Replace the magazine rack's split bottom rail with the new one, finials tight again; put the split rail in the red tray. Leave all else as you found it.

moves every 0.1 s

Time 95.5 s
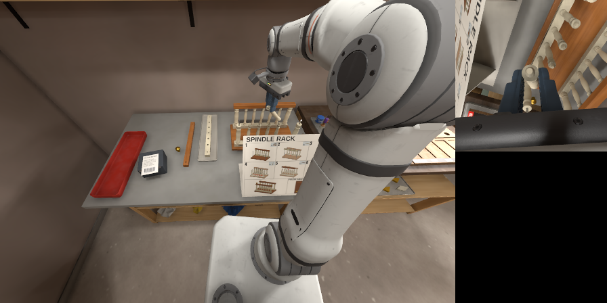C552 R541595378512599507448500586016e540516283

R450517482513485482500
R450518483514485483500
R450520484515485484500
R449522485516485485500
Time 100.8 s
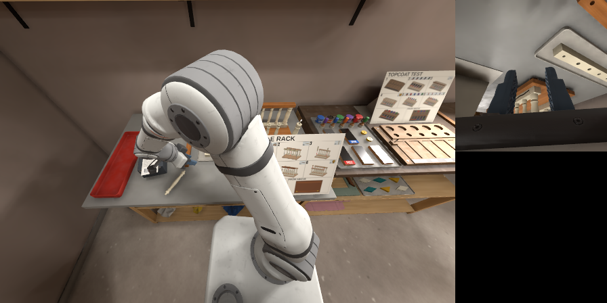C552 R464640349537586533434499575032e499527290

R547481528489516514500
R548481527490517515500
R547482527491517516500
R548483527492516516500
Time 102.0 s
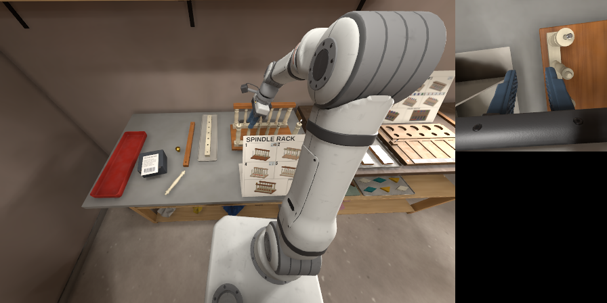C552 R529618384469595501504500600032e543521300

R554491523502516518500
R555494521503515517500
R555499520503513514500
R553506517503510510500
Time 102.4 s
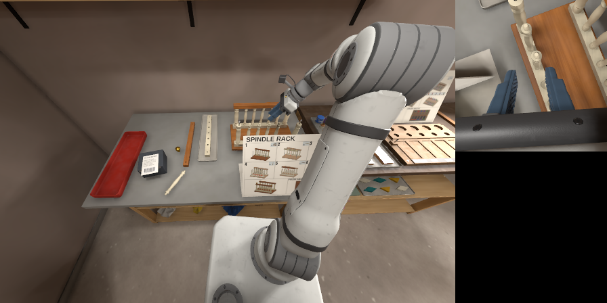C552 R554615394447584514526500597032e556525306

R544514513502506506500
R528520508501503503500
R513519504
R503511501
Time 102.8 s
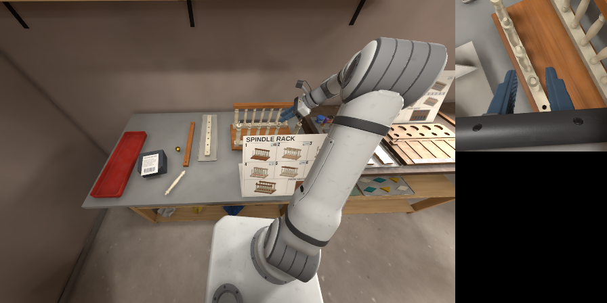C552 R567623397443580519531500595032e565531313

R500503499
hold
hold
R500511500
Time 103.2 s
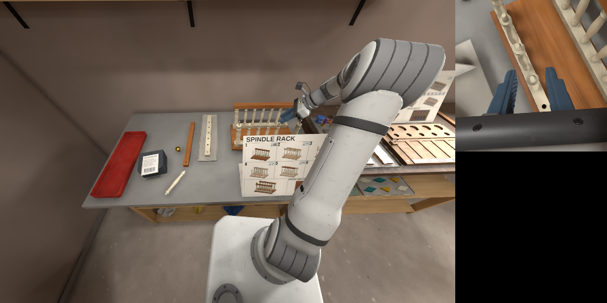C552 R567624397443580519531500595032e565531313

R500522500
R500526500
R500524500
R500516499
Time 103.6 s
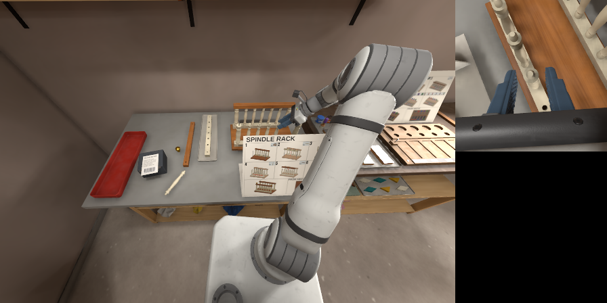C552 R567634397443580519531500595032e567534317

R500508499
R500502500
hold
R500500500500500500468
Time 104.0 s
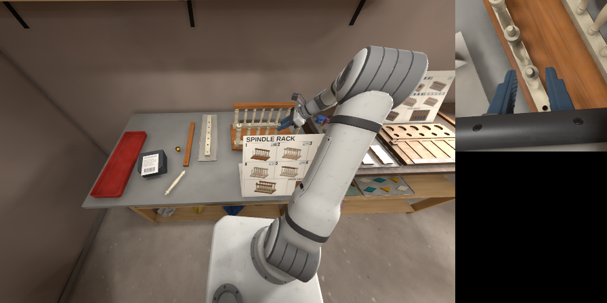C552 R567636397443580519531500595032e567535318

hold
hold
hold
hold
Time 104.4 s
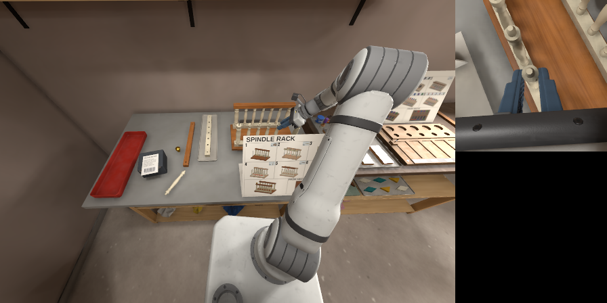C552 R567636397443580519531500595016e567535318

hold
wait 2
R500485500
R500469500500499499500
R499454498499496495500
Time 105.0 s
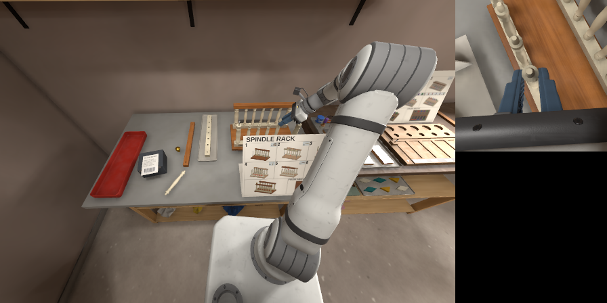C552 R567627397444581518530500595016e566533315

R496446496497491490500
R490444493496483482500
R484447489496477475500
R474455485498475471500
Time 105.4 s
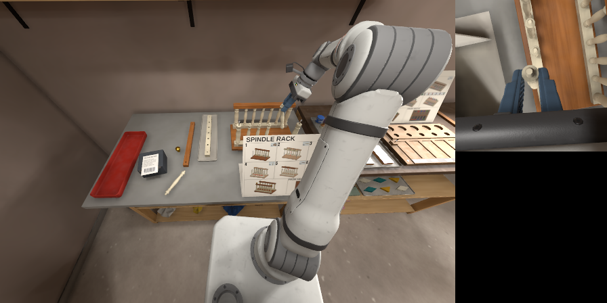C552 R562603393469595502504499600016e556526307

R464465483501474471500
R456479481504474471500
R452492480506474471500
R451503480509474472500
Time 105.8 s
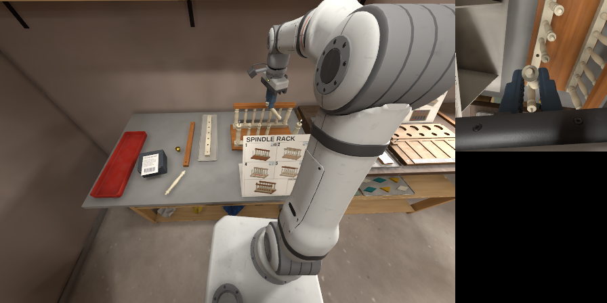C552 R542596385513599505465500594016e541519293

R451510482512474473500
R452515483515474475500
R452519483518474477500
R453521483519474479500
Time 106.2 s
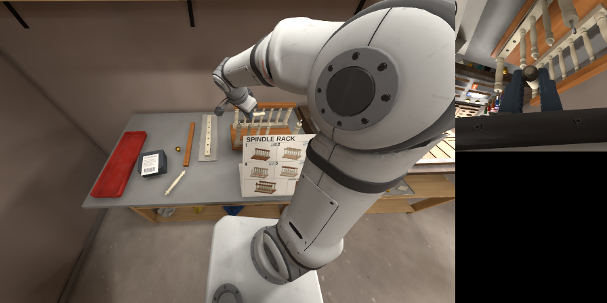C552 R521603378540583539431499573016e534515279

R454522484520475481500
R454524483519478485500
R453527481516483490500
R453529479509490495500
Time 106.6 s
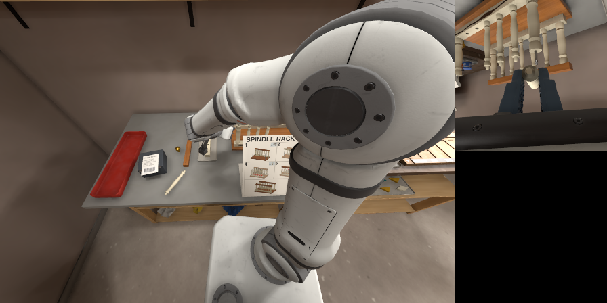C552 R500614370539561569413499549016e527516278

R454532477503496498500
R456534475
R457534474
R458535473
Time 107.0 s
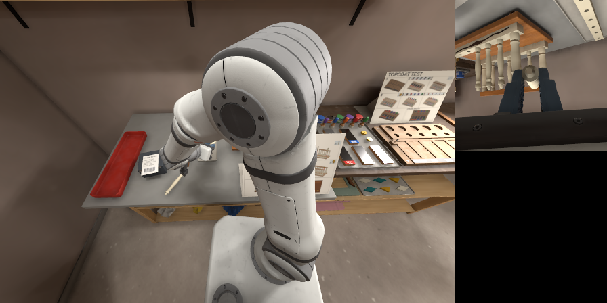C552 R480629358538560571412500547016e510521283

R459536472
R460536471
R460536471
R462537470
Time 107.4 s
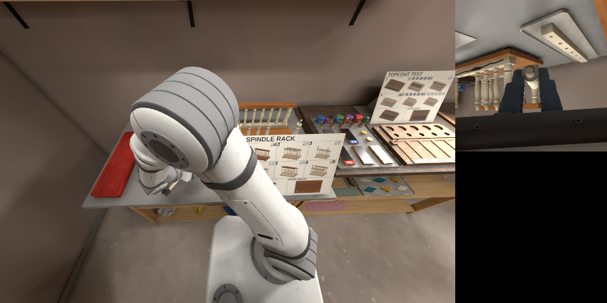C552 R462645345538560571412500548016e490531284

R463538469
R465538468
R467537468
R475534474
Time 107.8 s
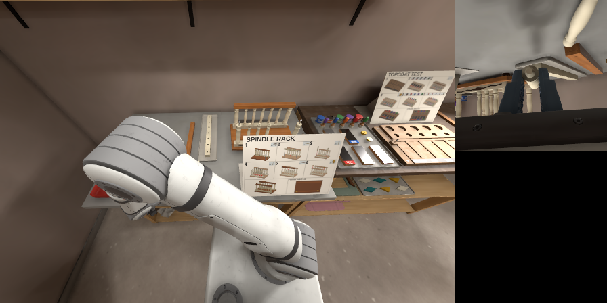C552 R447662331538560571412500548016e471544279

R483530481
R492527490
R498524497
R500516501
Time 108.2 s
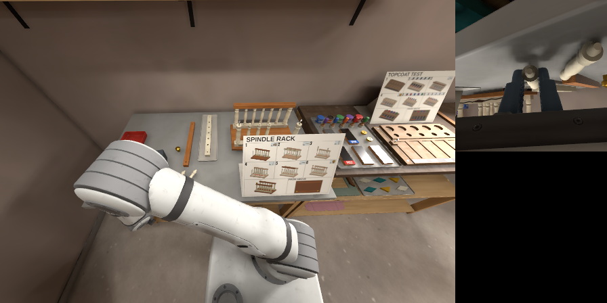C552 R444673327538560570412500548016e463553277

R500508501
R500503500
hold
hold
R500501500
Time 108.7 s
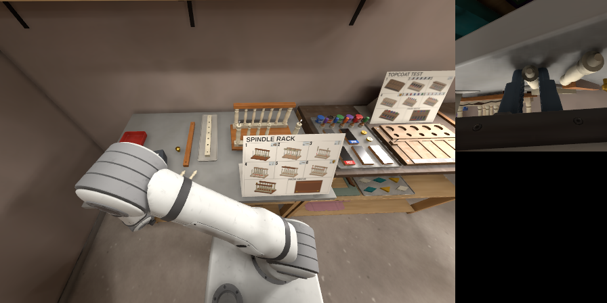C552 R444675328538560570412499548016e461555278

hold
R500501500
hold
hold
R500500500
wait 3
R500500500500500500510
R500500500500500500504
hold
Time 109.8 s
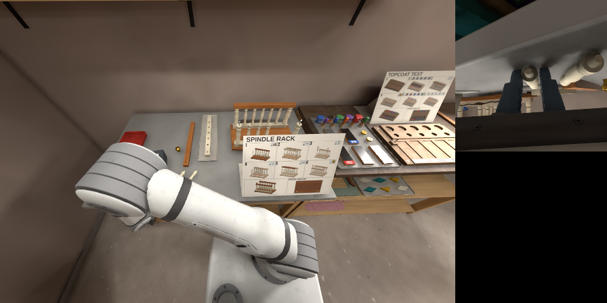C552 R444675328538560570412500548020e461555278

hold
R500500500500500500516
hold
hold
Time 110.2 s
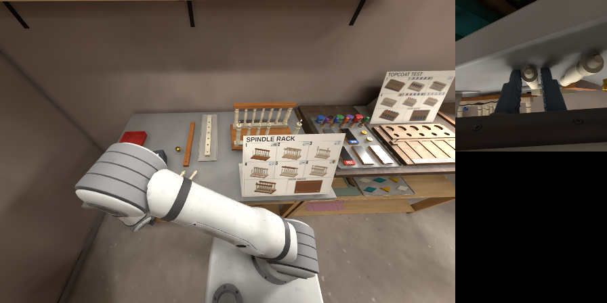C552 R444675328538560570412500548026e461555278

hold
hold
hold
R500492500
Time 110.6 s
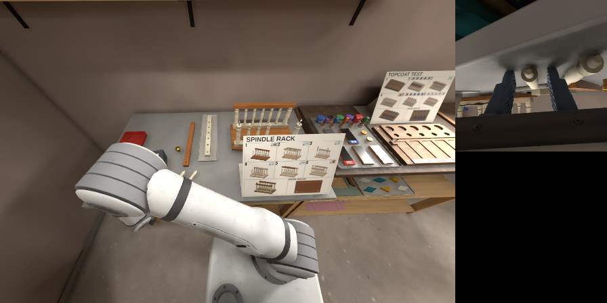C552 R444675328538560570412500548036e461555278

R501475500
R504460503500500500496
R511454509
R520454517
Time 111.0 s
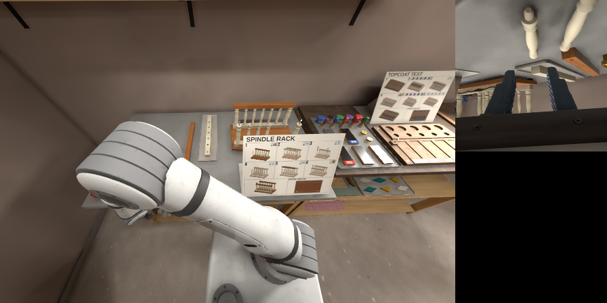C552 R447658330537561570412500547032e471544277

R531457526499501500500
R539462531497504502500
R543468533492510506500
R545473532487516509500
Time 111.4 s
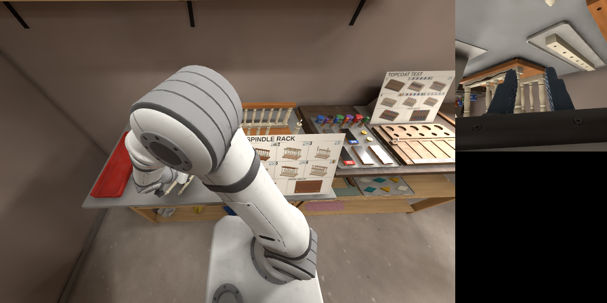C552 R465642344540569560417499556032e491530283

R546476531483520513500
R545477530482522516500
R545478530483522518500
R544479530485522519500
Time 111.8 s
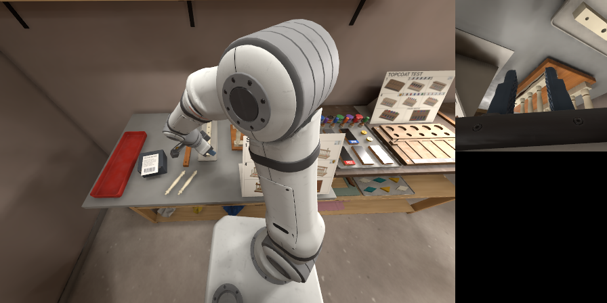C552 R485632357534590527440499580032e513521288

R544480530487522520500
R545480530488523521500
R546481530490523522500
R546482531492522523500
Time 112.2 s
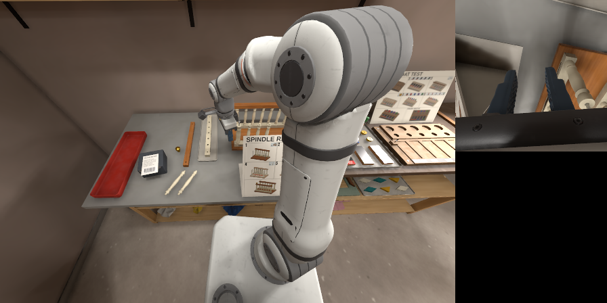C552 R505623371507600503471500596032e528519292

R546483531494522524500
R548485531496523524500
R549486530499523524500
R550488530501522524500
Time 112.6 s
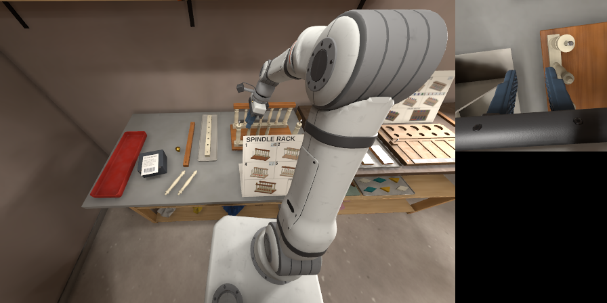C552 R527617384470595502505500600032e540520298

R552491529502522524500
R553496528504521522500
R552504524504516517500
R544513518504511511500
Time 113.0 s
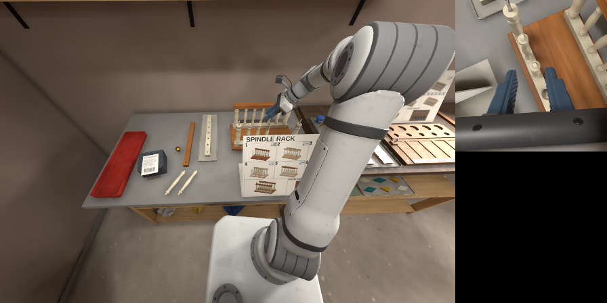C552 R549617395446582518531500595032e554524305

R527521510502506506500
R512520503
R503511501
R500503500
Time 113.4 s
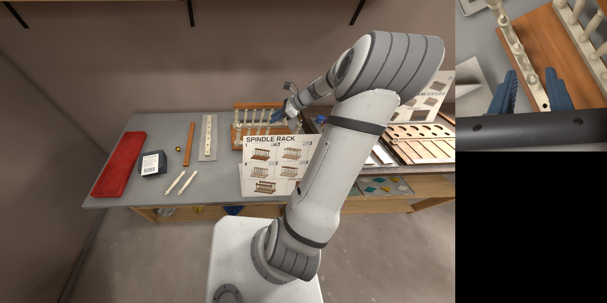C552 R555623397444580520535500594032e559528310

hold
hold
R500500500
hold
R500509500
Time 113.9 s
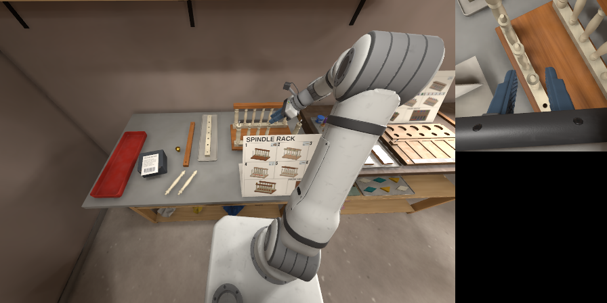C552 R555624397444580520534500594032e559528310

R500520500
R500526500
R500525500
R500518500501501500500
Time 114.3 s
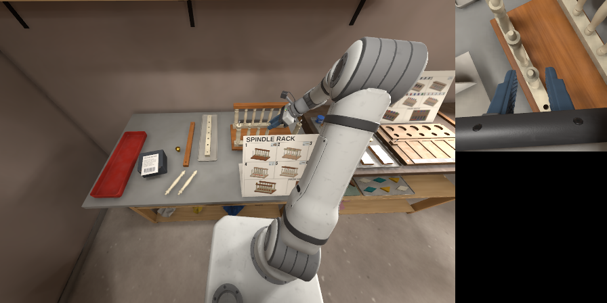C552 R555634397444580520535500594032e561531315

R500509500
R500503499500500500500
hold
hold
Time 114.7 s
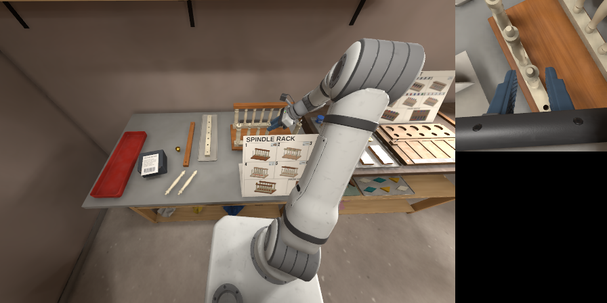C552 R555636397444580521535500594032e561532315

R500500500500500500468
hold
hold
hold
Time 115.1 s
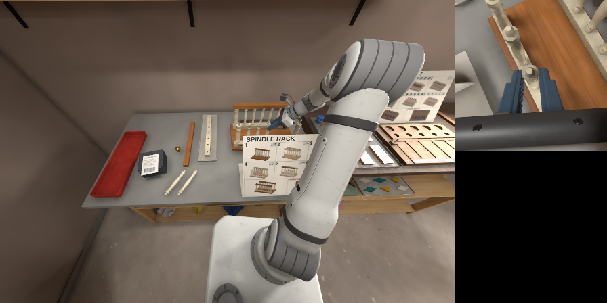C552 R555636397444580521535500594017e561532316

hold
hold
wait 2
R500485500
R499469499
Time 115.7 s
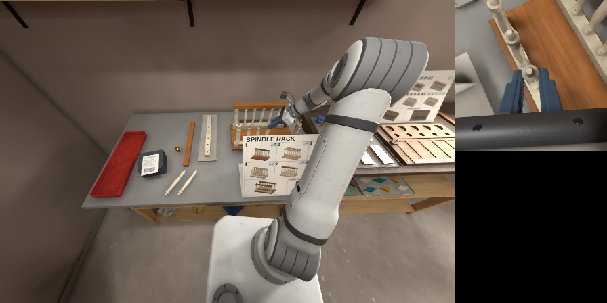C552 R555632397444580521535500594016e561531314

R497455495499497497500
R494449492498493493500
R487453485497489489500
R478464477496485484500
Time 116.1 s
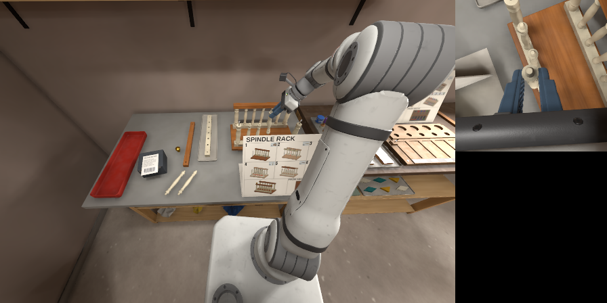C552 R552614393451586514526499597016e554524304

R466480471496482480500
R458494469497479478500
R455507471499478477500
R454515473501478476500
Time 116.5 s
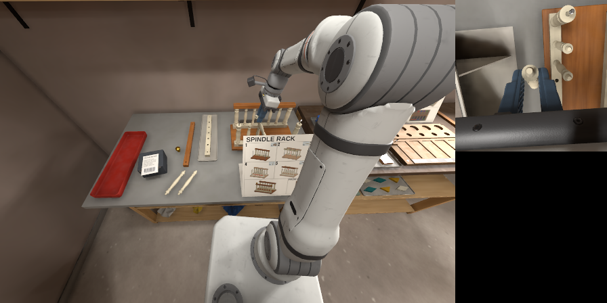C552 R532611379484599499492499600016e542519294

R454520475503478476500
R455523477505478477500
R457525479507479478500
R457526480509479478500
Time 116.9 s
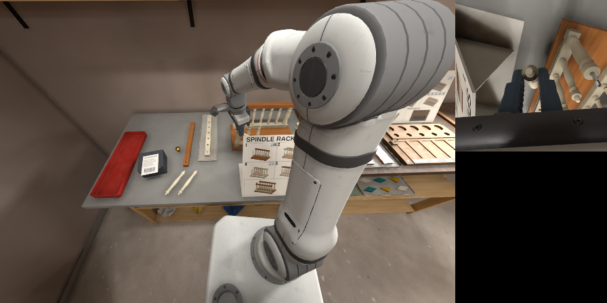C552 R512621370519598509460499592016e532518289

R457527481511478479500
R457528481513478480500
R458529480515478481500
R458529479516478482500
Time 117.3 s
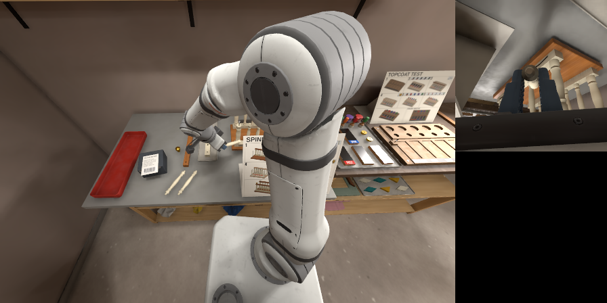C552 R493633361540584538432499573016e518520288

R459529479517478484500
R460530478517479486500
R460531474515483490500
R461532471512488493500
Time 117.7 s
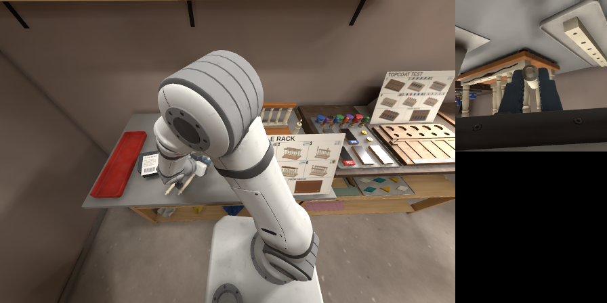C552 R475647350539563567414499551016e497528288

R465533467506493496500
R469535465502497499500
R474534464
R478531466
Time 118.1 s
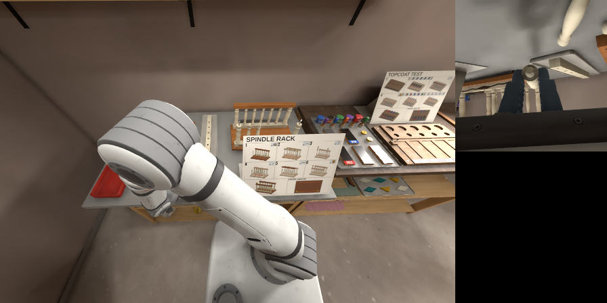C552 R462662334537559571412499547016e477540282

R486524474
R493519484
R498519493
R499520498
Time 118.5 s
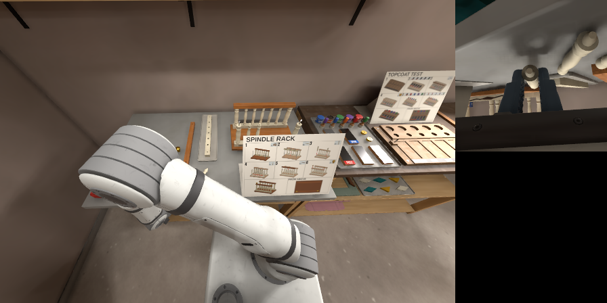C552 R459671328537560571412499547016e468547279

R499515500
R500508500
hold
hold
R500500501
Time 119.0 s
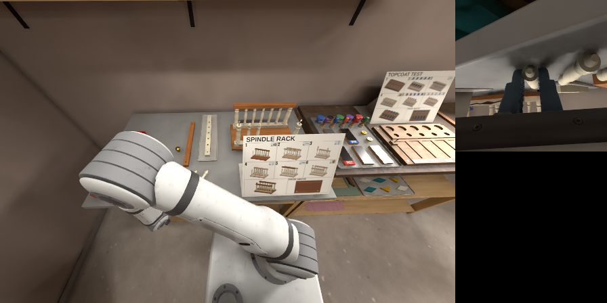C552 R459675328537560571412499547016e465551279

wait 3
R500501500
R500502500
hold
hold
R500500500
hold
hold
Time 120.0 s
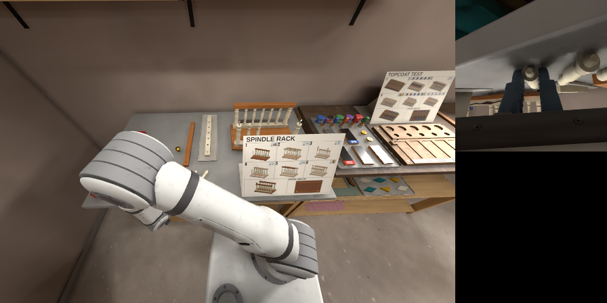C552 R459675328537560571412499547016e465551280

hold
R500500500500500500510
R500500500500500500504
hold
hold
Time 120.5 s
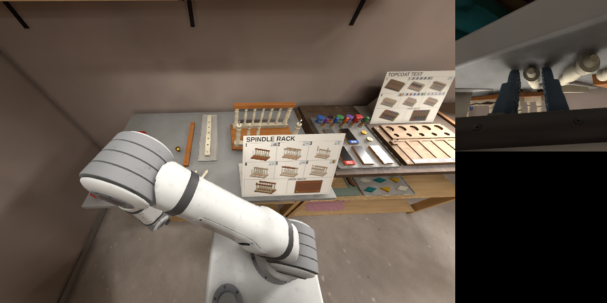C552 R459675328537560571412499547021e465551280

hold
hold
R500500500500500500516
hold
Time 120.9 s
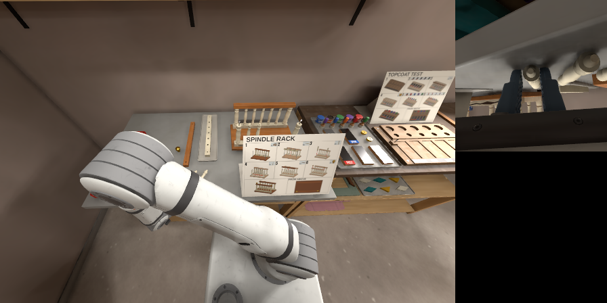C552 R459675328537560571412499547020e465551280

hold
hold
hold
hold
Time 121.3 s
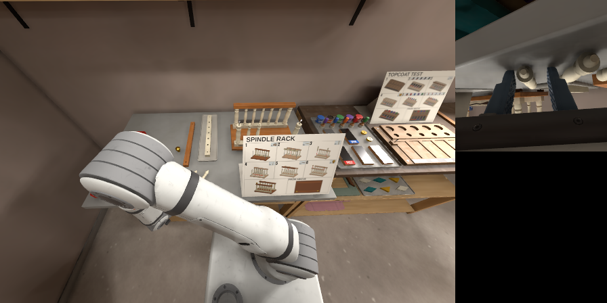C552 R459675328537560571412499547036e465551280

R500493500
R501476500
R503460502499501501496
R509451508497504502500
